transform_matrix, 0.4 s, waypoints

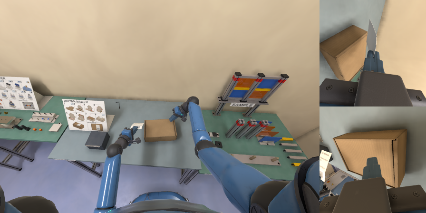R 618 -117 123, -1 57 -82, 1 -82 -57, 0. L 524 137 172, 83 -32 -46, 47 -4 88, 0. Base. Camera 108 -4 869, 65 -3 -76, -5 -100 0
right matrix: 1.000 0.013 -0.008 0.618 0.015 -0.820 0.572 -0.117 0.001 -0.572 -0.820 0.123; gripper: 0.000
left matrix: 0.300 0.472 0.829 0.524 0.947 -0.040 -0.319 0.137 -0.118 0.881 -0.459 0.172; gripper: 0.000
base: 0.000 0.000 0.000

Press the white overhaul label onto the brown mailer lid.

right matrix: 1.000 0.012 -0.008 0.618 0.015 -0.820 0.572 -0.118 0.001 -0.573 -0.820 0.123; gripper: 0.001
left matrix: 0.225 0.471 0.853 0.549 0.967 0.003 -0.256 -0.021 -0.123 0.882 -0.454 0.169
